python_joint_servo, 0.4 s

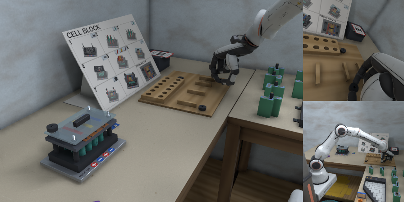R joints 57 34 85 28 40 -62, 539 -532 33, 6 10 -99, 87 -50 0, 9, tips 25 45 154, 25 88 156, 9 63 90, -14 60 80, -31 59 72. Torso joints 395. Base. Camera 173 497 469, 51 -74 -44, -83 -56 0
arm.servo_j([0.987, 0.600, 1.479, 0.493, 0.706, -1.086])
arm.gripper.move(0.009)
arm.move_thumb(0.025, 0.045, 0.154)
arm.move_index(0.025, 0.088, 0.156)
arm.move_middle(0.009, 0.063, 0.090)
arm.move_ring(-0.014, 0.060, 0.080)
arm.move_little(-0.031, 0.059, 0.072)
torso.move(0.395)
base.move(0.000, 0.000, 0.000)

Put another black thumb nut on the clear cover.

arm.servo_j([0.899, 0.476, 1.565, 0.464, 0.799, -1.155])
arm.gripper.move(0.000)
arm.move_thumb(0.025, 0.053, 0.151)
arm.move_index(0.026, 0.079, 0.153)
arm.move_ring(-0.014, 0.061, 0.079)
arm.move_little(-0.030, 0.059, 0.072)
